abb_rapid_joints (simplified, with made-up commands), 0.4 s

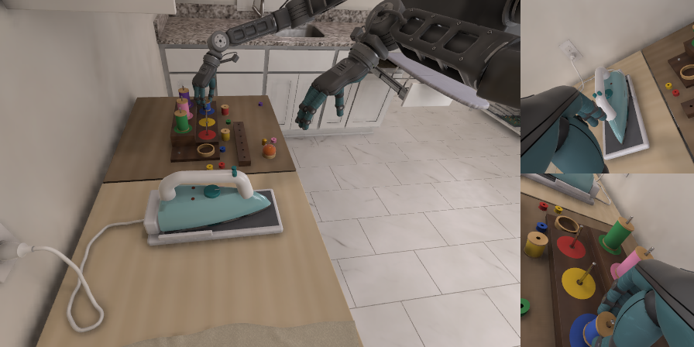R joints 18 57 -28 77 86 -46 -44, 548 -444 68, 3 0 -100, 82 58 2, 25, tips 15 26 124, 23 65 125, 7 66 125, -10 43 56. L joints 78 39 -94 136 38 -93 96, 395 60 254, 0 0 -100, -100 0 0, 96, tips 15 12 123, 21 -106 124, 4 -106 125, -13 -107 122. Torso joints 550. Base. Camera 778 494 567, -34 -65 -68, -91 42 6
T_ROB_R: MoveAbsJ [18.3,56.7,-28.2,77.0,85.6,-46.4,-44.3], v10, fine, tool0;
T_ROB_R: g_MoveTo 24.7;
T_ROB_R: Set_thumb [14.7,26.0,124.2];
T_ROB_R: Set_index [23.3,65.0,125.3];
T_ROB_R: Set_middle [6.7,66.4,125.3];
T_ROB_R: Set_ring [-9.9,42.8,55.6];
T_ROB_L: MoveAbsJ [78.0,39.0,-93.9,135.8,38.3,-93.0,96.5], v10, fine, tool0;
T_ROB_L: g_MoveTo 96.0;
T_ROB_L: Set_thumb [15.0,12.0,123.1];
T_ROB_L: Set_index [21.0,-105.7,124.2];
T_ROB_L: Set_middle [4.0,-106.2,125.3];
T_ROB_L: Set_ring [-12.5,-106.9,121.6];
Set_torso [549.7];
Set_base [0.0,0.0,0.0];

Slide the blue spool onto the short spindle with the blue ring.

T_ROB_R: MoveAbsJ [18.2,55.7,-28.4,75.7,85.4,-45.8,-45.5], v30, fine, tool0;
T_ROB_R: g_MoveTo 10.1;
T_ROB_R: Set_thumb [14.9,29.0,124.2];
T_ROB_R: Set_index [23.3,64.0,125.3];
T_ROB_R: Set_middle [5.8,65.1,125.0];
T_ROB_R: Set_ring [-9.9,42.7,55.8];
Set_base [0.0,-0.1,0.0];
